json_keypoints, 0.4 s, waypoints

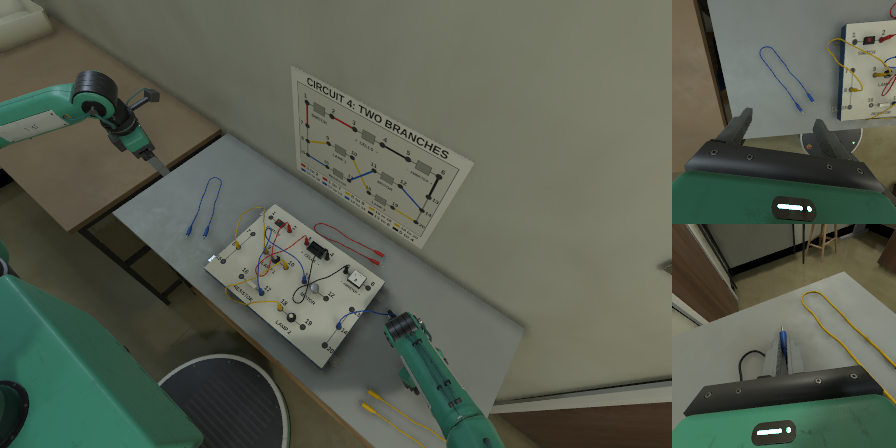R 495 -490 16, -20 -79 -57, -97 25 0, 10. L 466 424 255, 17 -5 -98, -25 -97 0, 90. Base. Camera 262 -276 898, 45 28 -84, 61 -79 6
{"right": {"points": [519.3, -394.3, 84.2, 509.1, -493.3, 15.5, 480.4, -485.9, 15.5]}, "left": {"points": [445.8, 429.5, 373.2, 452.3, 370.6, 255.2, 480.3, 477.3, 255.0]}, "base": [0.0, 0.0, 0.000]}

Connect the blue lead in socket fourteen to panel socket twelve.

{"right": {"points": [535.2, -332.6, 202.8, 511.3, -407.3, 111.4, 492.1, -403.9, 115.9]}, "left": {"points": [446.1, 428.8, 373.5, 452.6, 369.8, 255.5, 480.6, 476.6, 255.3]}, "base": [0.1, 0.0, 0.000]}
